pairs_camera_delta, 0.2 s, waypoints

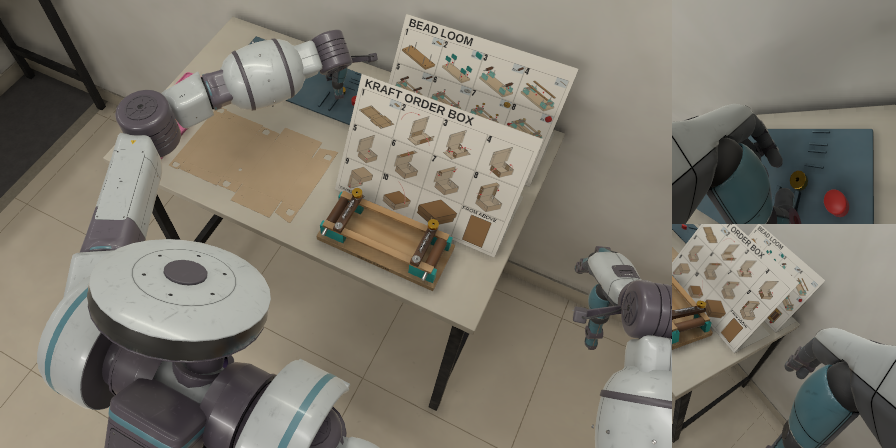R 450 140 1099, 4 53 85, 14 -84 52, 119, tips 21 -14 152, 30 130 154, 6 130 155. L 0 -375 1678, 5 55 84, 18 82 -54, 17, tips 24 -32 133, 25 -85 135, 9 -54 93. Base. Camera 2068, -5 -53 -85

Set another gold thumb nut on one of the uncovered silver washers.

R: position x=-1 y=+0 z=-1 rotation rx=+0.1 ry=+0.0 rz=+0.0 thumb thumb_x=+0 thumb_y=+0 thumb_z=+0 index index_x=+0 index_y=+0 index_z=+0 middle middle_x=+0 middle_y=+0 middle_z=+0 | L: position x=+10 y=-4 z=+4 rotation rx=+0.9 ry=-0.5 rz=-1.1 grip=+1 thumb thumb_x=+0 thumb_y=+1 thumb_z=+0 index index_x=+0 index_y=-1 index_z=-1 middle middle_x=+0 middle_y=+0 middle_z=-1 | base forward=+0 left=+0 turn_left=+0.0
